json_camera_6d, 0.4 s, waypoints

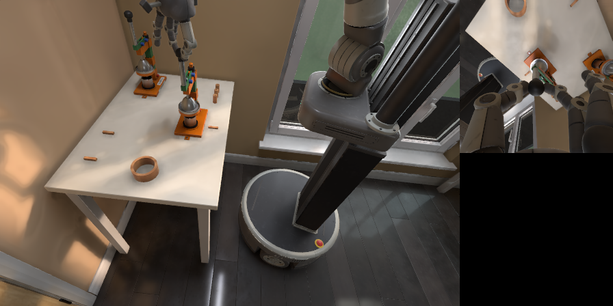R -158 -327 690, -10 62 78, -64 -64 43, 24, tips 0 -25 174, 30 95 176, 0 22 176, -30 94 176. Base. Camera 1426, 8 -67 -74
{"arm": {"position": [-0.158, -0.327, 0.690], "rotation": [-0.762, 0.455, -0.461, -0.640, -0.639, 0.427], "gripper": 0.024, "thumb": [0.000, -0.025, 0.174], "index": [0.030, 0.095, 0.176], "middle": [0.000, 0.022, 0.176], "ring": [-0.030, 0.094, 0.176]}, "base": [0.000, 0.000, 0.000]}

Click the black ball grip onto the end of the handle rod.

{"arm": {"position": [-0.158, -0.333, 0.688], "rotation": [-0.763, 0.462, -0.452, -0.640, -0.636, 0.432], "gripper": 0.010, "thumb": [0.000, -0.008, 0.168], "index": [0.030, 0.088, 0.178], "middle": [0.000, -0.004, 0.166], "ring": [-0.030, 0.088, 0.179]}, "base": [0.000, 0.000, -0.001]}
